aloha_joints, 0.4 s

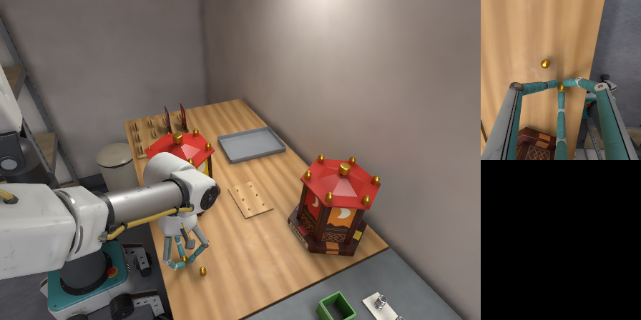R joints 86 87 -117 110 -102 61 57, 328 -421 21, -1 0 -100, -87 50 1, 11, tips 0 -11 199, 11 4 199, -11 8 199. Torso joints 443. Camera 255 -837 674, 38 68 -63, 88 -48 1
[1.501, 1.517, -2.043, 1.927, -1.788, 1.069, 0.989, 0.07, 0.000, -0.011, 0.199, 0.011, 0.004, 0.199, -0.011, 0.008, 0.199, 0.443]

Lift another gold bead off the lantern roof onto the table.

[1.488, 1.506, -2.049, 1.920, -1.797, 1.048, 0.999, 0.00, 0.000, -0.006, 0.198, 0.001, 0.001, 0.196, -0.004, 0.002, 0.197, 0.443]
